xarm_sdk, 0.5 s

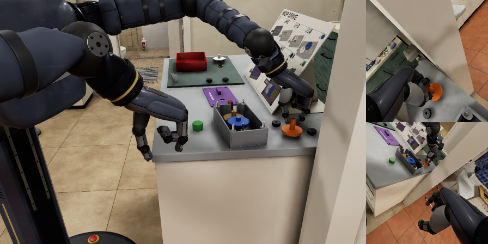R 452 -107 1006, 0 0 -100, 69 72 0, 27, tips 15 17 124, 15 75 125, 6 43 74, -10 41 66, -21 39 59. L 667 244 928, 0 0 -100, -99 -10 0, 2, tips 15 -35 124, 16 -58 125, 7 -45 63, -10 -42 56, -22 -42 51. Base. Camera 655 -511 1286, -33 83 -45, 93 35 -4
right.set_servo_cartesian([452.3, -106.7, 1006.3, 179.9, 0.2, 136.1])
right.set_gripper_position(237)
right.move_thumb(15.3, 17.5, 124.4)
right.move_index(15.2, 75.4, 125.2)
right.move_middle(6.5, 43.1, 73.7)
right.move_ring(-9.8, 40.6, 65.6)
right.move_little(-21.5, 39.3, 59.4)
left.set_servo_cartesian([667.2, 243.7, 928.1, 179.9, -0.1, -84.2])
left.set_gripper_position(15)
left.move_thumb(15.1, -34.7, 124.0)
left.move_index(16.1, -58.1, 125.1)
left.move_middle(6.8, -44.7, 62.7)
left.move_ring(-9.9, -41.9, 56.4)
left.move_little(-21.7, -41.6, 51.1)
base.move(0.0, 0.0, 0.0)

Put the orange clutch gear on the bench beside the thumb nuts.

right.set_gripper_position(235)
right.move_thumb(15.2, 17.6, 124.4)
right.move_index(15.2, 75.2, 125.2)
right.move_middle(6.5, 43.4, 73.5)
right.move_little(-21.1, 38.5, 58.9)
left.set_servo_cartesian([667.0, 243.8, 925.2, 180.0, 0.0, -84.2])
left.set_gripper_position(0)
left.move_thumb(16.0, -44.7, 121.1)
left.move_index(17.8, -47.5, 122.1)
left.move_middle(6.8, -44.7, 63.1)
left.move_ring(-10.4, -41.4, 56.9)
left.move_little(-21.2, -40.9, 51.2)
base.move(0.0, -0.2, 0.0)
